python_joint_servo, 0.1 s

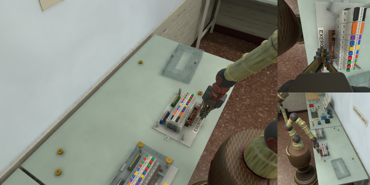R joints 38 -19 45 126 10 20 -125, 299 -185 56, 14 -3 -99, 97 -21 15, 0. Torso joints 246. Base. Camera 371 571 975, 23 -63 -74, -94 -34 0
arm.servo_j([0.656, -0.338, 0.790, 2.208, 0.174, 0.354, -2.177])
arm.gripper.move(0.000)
torso.move(0.246)
base.move(0.000, 0.000, 0.000)

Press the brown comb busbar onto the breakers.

arm.servo_j([0.652, -0.324, 0.804, 2.202, 0.172, 0.333, -2.173])
